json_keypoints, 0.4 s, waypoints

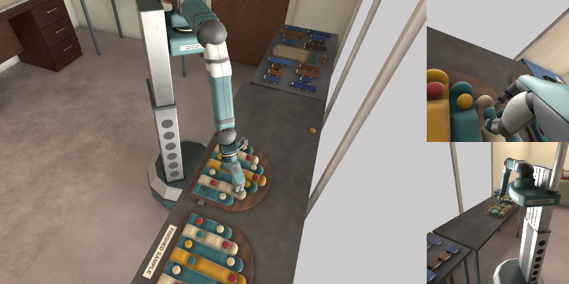R 97 -637 52, 0 0 -100, 4 -100 0, 16, tips 15 25 124, 15 68 125, 7 44 72. Base. Camera -189 -1177 997, 21 64 -74, 96 -29 2
{"arm": {"points": [96.8, -636.7, 172.3, 95.9, -618.5, 52.4, 97.2, -654.7, 52.3], "thumb": [15.4, 24.7, 124.3], "index": [15.1, 68.2, 125.4], "middle": [6.5, 43.7, 71.6]}, "base": [0.0, 0.0, 0.000]}

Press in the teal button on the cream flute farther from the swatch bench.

{"arm": {"points": [96.9, -636.8, 176.3, 96.1, -624.8, 56.4, 96.9, -648.5, 56.3], "thumb": [15.5, 33.4, 124.3], "index": [16.2, 58.6, 125.4], "middle": [5.8, 43.8, 74.8]}}
